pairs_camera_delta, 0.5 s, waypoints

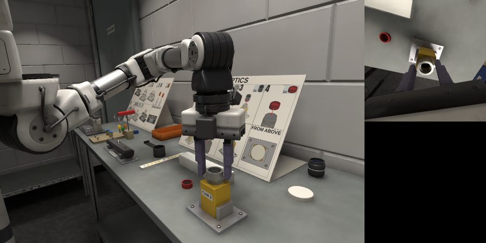R 64 96 432, 6 97 22, 89 5 -46, 42. Base. Camera 289, -6 -97 -22

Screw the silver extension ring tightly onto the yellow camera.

position x=+0 y=+0 z=-1 rotation rx=-4.4 ry=-67.1 rz=-15.4 | base forward=+0 left=+0 turn_left=+0.0
